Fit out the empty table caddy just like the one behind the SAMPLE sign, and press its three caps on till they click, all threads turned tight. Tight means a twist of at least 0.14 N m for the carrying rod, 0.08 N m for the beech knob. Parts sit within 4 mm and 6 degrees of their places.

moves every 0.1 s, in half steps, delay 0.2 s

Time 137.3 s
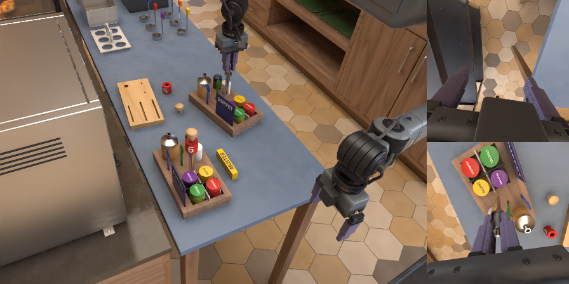C546 R520668506500600501409500458014e513558568 L572669361500600500462500592094e647620412

R500500500
hold
hold
R500502500
R498506501
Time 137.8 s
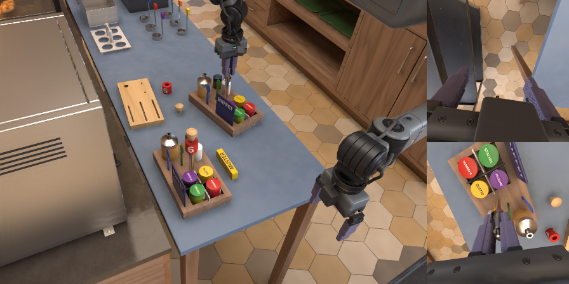C546 R520671506500600501409500458014e513559567 L572669361500600500462500592094e647620412

R498512501
R500518500
R502516499
R500512500
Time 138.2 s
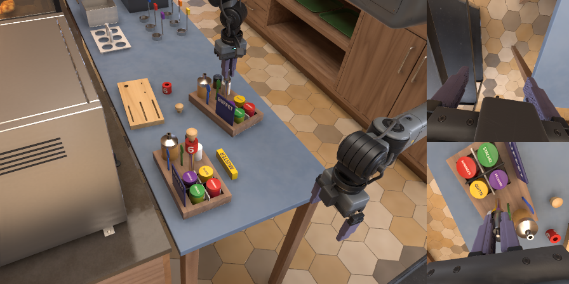C546 R519673506500600501409500458014e512560567 L572669361500600500462500592094e647620412

R498508501
hold
hold
R500506500498530501500
